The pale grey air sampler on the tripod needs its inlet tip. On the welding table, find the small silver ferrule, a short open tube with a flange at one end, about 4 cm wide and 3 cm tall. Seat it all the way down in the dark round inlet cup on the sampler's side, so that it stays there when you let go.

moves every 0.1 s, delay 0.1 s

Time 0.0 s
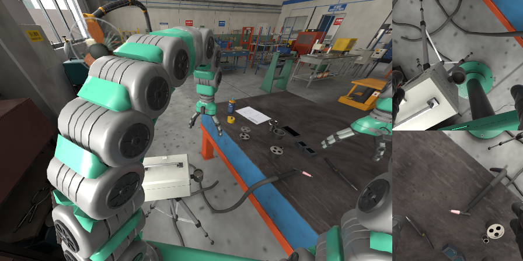C538 R651593333500600500411500547126t500425646i512574647m488574647e607512289 L516594369500600500588500453126t500575645i512426647m488426647e487512314

hold
R500504505500501500500t500506500i500494500m500494500 L495500502500499500500
R501509515500503500500t500512500i500489500m500489500 L487500506500497500500
R502515526500505500500i500489500m500489500 L477500510500494500500
R504521536500507500500t500510499i500490499m500490499 L469500513500492500500
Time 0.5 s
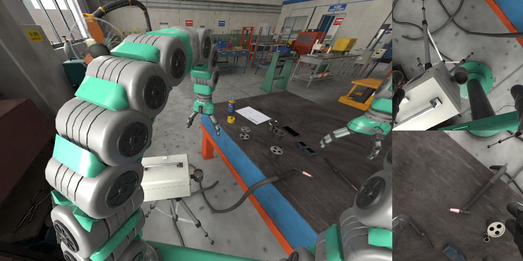C538 R651595337500600500413500549115t500433646i512565647m488565647e607513292 L512594371500600500590500456126t500575645i512426647m488426647e486512315

R504525542500509500500t500507500i500489500m500489500 L462500515500491500500
R504528547501510499500t500506500i500489500m500489500 L458500516500490500500
R504530549501510499500t500505500i500488500m500488500 L456500515500490500500
R505530549501510499500t500506500i500489500m500489500 L455500514500490501500
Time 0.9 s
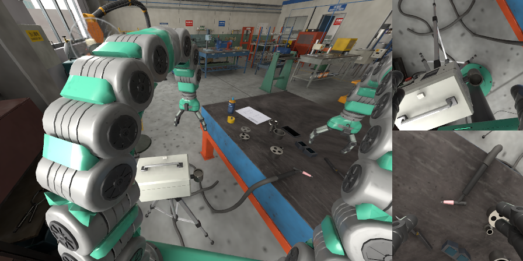C538 R653606355500600499420500560093t500442646i512553647m488553647e613522307 L495594377501600500595499469126t500575645i512426647m488426647e477512318

R505532549501510499500t500507500i500489500m500489500 L454500512500489501500
R504532549502510499500t500508500i500488500m500488500 L454500510500489500500
R504533548502510499500t500509500i500488500m500488500 L454500508500490500500
R505534547501510500500t500509500i500489500m500489500 L454500506500490501500
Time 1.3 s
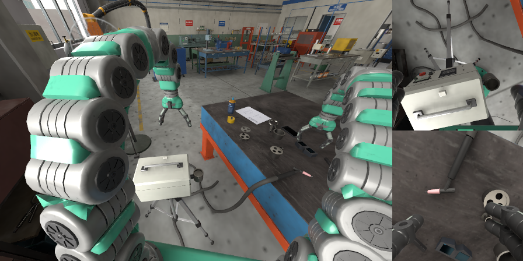C538 R655619376500600499430501571072t500450646i512539647m488539647e619535324 L476594382501600500599499484126t500575645i512426647m488426647e465512321

R505534546501509499500t500509500i500495500m500495500 L454500504500489501500
R504537545502509499500t500509500i500495500m500495500 L453500503500489501500
R503538544502509499500t500511500 L453499501500490501500
R504538542502508499500t500503499i500496499m500496499 L454499500500490501500
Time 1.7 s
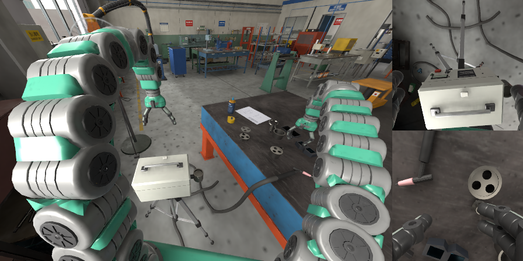C538 R657634395500600499440501580053t500461646i512532647m488532647e625554340 L456594383500600500600500500126t500575645i512426647m488426647e454512322

R503537536502507499500t500511498i500490498m500490498 L459500499500491500500
R503534528501505500500t500504500i500500499m500500499e504541523 L465501498500492500500
R503527520501504500500t500508499i500496499m500496499e501532517 L474500498500494501500
R501520513t500499501i500505501m500505501e500521510 L481500498500495501500
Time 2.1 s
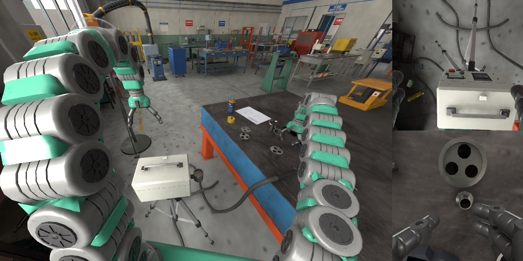C538 R658649409499600499448500585039t500470645i512526646m488526646e629575353 L439594383501600500599499513126t500575645i512426647m488426647e443513321

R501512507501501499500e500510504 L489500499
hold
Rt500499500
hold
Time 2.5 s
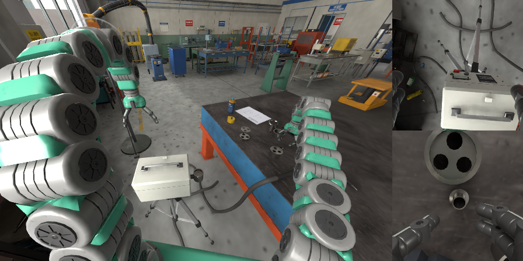C538 R658654411500600500449500586044t500469646i512530646m488530646e629582356 L435594383500600500599500516126t500575645i512426647m488426647e441513321

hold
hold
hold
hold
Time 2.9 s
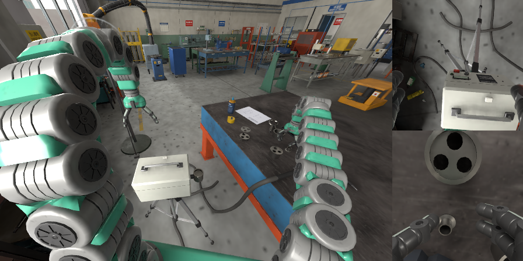C538 R658653411500600500449500586044t500469645i512530647m488530647e629581356 L435594383500600500599500516126t500575645i512426647m488426647e441513321

R504504501500501500500
R509508501
R513514500500501500500
R514519499500502500500
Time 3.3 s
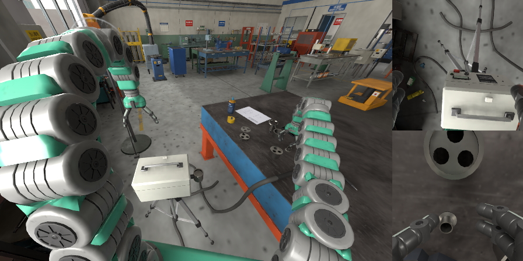C538 R661655412500600500450500587044t500469645i512530647m488530647e631584356 L435594383500600500599500516126t500575645i512426647m488426647e441513321

R513519500e503517505
R510520501
R506520500500501500500
R504517499 L500500500
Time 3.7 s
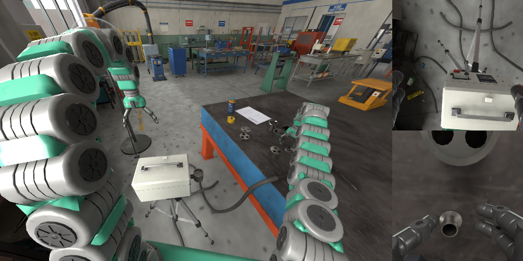C538 R666664412500600500452500588044t500469645i512530647m488530647e633593358 L435594383500600500599500516126t500575645i512426647m488426647e441513321

R501511500
R501506500
R500502501
hold
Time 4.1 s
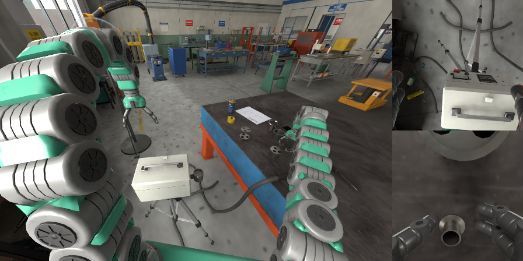C538 R666668412499600500452500588044t500469645i512530647m488530647e634595358 L435594383500600500599500516126t500575645i512426647m488426647e441513321

R500500501
hold
hold
hold
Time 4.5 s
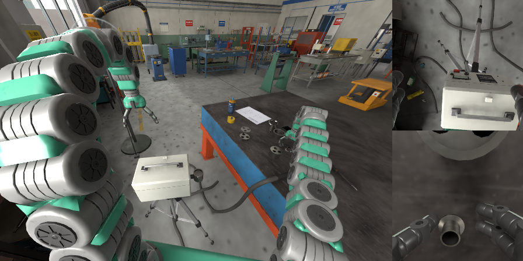C538 R666668412500600500452500588044t500469645i512530647m488530647e634596358 L435594383500600500599500516126t500575645i512426647m488426647e441513321

R505500500
R509500499500501500500
R507501498
R502502499
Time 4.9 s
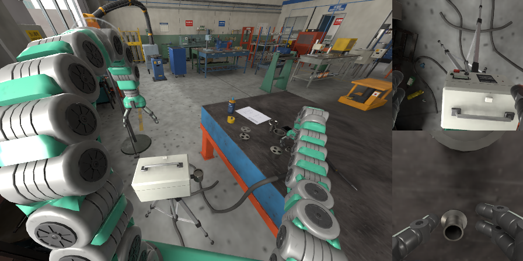C538 R669668412500600501453499588044t500469645i512530647m488530647e635601358 L435594383500600500599500516126t500575645i512426647m488426647e441513321

hold
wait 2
Rt500505500i500495500m500495500
Rt500511500i500489500m500489500
Rt500512500i500488500m500488500
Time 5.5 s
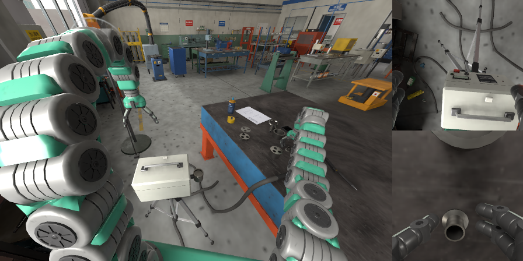C538 R669668411500600500453500588043t500470645i512529647m488529647e636602358 L435594383500600500599500516126t500575645i512426647m488426647e441513321

Rt500512500i500488500m500488500
Rt500502500i500498500m500498500
Rt500506498i500495499m500495499
Rt500509496i500494497m500493497
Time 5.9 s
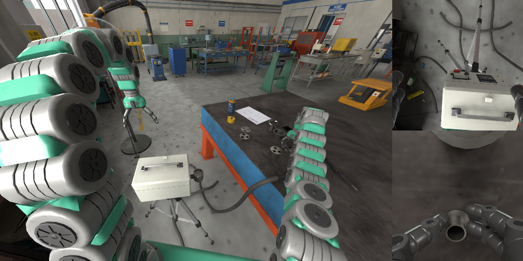C538 R669668411500600500453500588018t500482646i512517647m488518647e636602358 L435594383500600500599500516126t500575645i512426647m488426647e441513321

Rt500506498i500495498m500495498
R500498500m500497499
R500495499i500499501e500503500
R499493499t500501500m500499500e500498500
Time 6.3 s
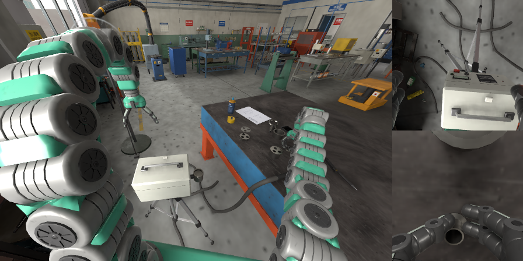C538 R669668411500600500453500588008t500488643i512513645m488513645e636602358 L435594383500600500599500516126t500575645i512426647m488426647e441513321

R499495500t500503500i500498500m500498500e499491499
R500497500t500496502i500503501m500503502
Rt500500501i500499500m500500501
Rt500497502i500501501m500501501
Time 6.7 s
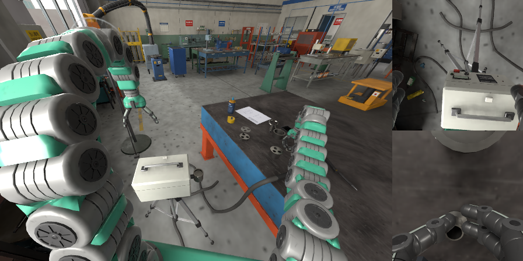C538 R668666411500600500453500588006t500489643i512512645m488512645e635600358 L435594383500600500599500516126t500575645i512426647m488426647e441513321

R500500500500500500500i500501501m500501501
Rt500493501i500507501m500506501e501492498
R501500500t500487501i500513501m500513501
R502501500501500499500t500484500i500516500m500515500e501487496
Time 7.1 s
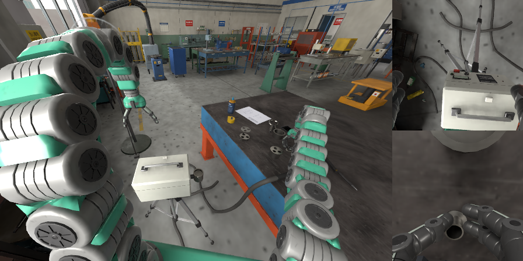C538 R669666411500600501453500588012t500485645i512514646m488515647e635599358 L435594383500600500599500516126t500575645i512426647m488426647e441513321

R502503500
R504501500502501499500t500493500
R505501501503501498500t500497500
R507502501504501498500
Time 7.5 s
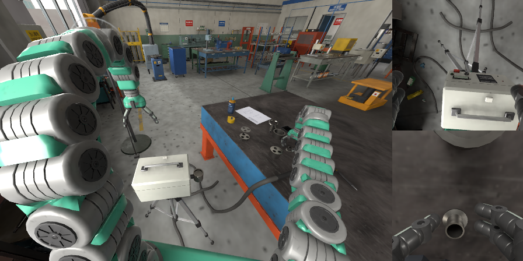C538 R669666411501600502454499589042t500470646i512529647m488529647e636595357 L435594383500600500599500516126t500575645i512426647m488426647e441513321

R506504500504500498500
R507502501504501497500
R506502500503501497500
R505502500503501498500
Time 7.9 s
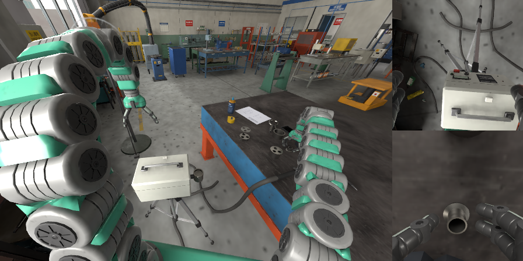C538 R672668412504600507455496589044t500469646i512530647m488530647e636589354 L435594383500600500599500516126t500575645i512426647m488426647e441513321

R504502500502500499500
R502501500501500499500
hold
R500499500
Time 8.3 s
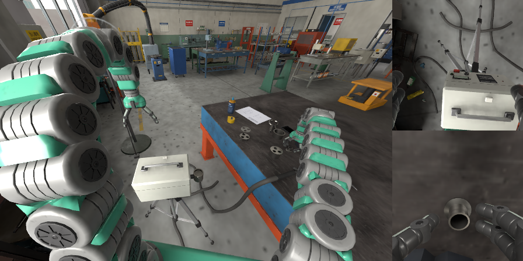C538 R674669412507599510455494589044t500469646i512530647m488530647e636587353 L435594383500600500599500516126t500575645i512426647m488426647e441513321

hold
hold
Rt500502500i500499500m500499500
Rt500507500i500493500m500493500
Rt500512500i500488500m500488500
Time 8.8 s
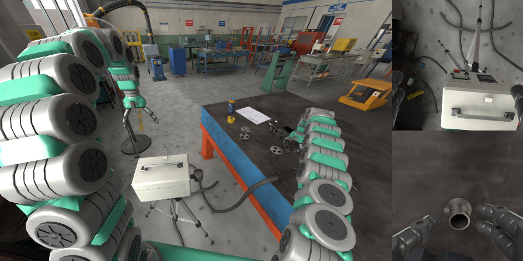C538 R674668412507599510455494589043t500470646i512530647m488529647e636587353 L435594383500600500599500516126t500575645i512426647m488426647e441513321

Rt500513500i500488500m500488500
Rt500511500i500488500m500489500
Rt500503499i500498499m500497499
Rt500506497i500496498m500495498
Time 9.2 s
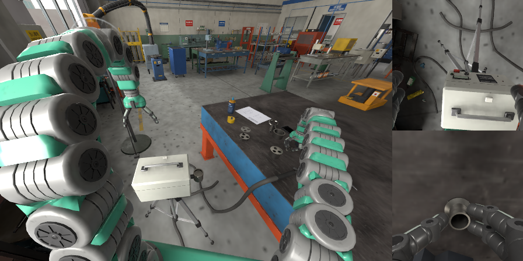C538 R674668412507599510455494589021t500481646i512519647m488519648e636587353 L435594383500600500599500516126t500575645i512426647m488426647e441513321

Rt500511494i500493496m500492496
Rt500513495i500492497m500491497
R500497500t500513495i500491497m500490496
R500493500
R499486500
